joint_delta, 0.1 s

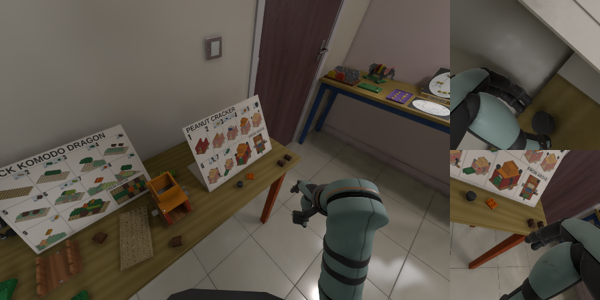R joints 14 0 -6 144 66 -161 78, 361 -188 972, -3 0 -100, 100 0 -3, 81, tips 13 -10 103, 18 89 104, 3 90 105. L joints -7 67 7 58 83 -43 13, 321 747 820, 0 0 -100, -81 -59 0, 41, tips 13 -13 105, 18 -66 105, 3 -66 105. Torso joints 287. Base. Head 2 40. Camera 119 6 1418, 71 3 -70, 4 -100 0

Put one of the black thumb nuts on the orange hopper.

R499500500501500499500500 L520483489476491513479501t500500500i500499500m500500500 B500500500
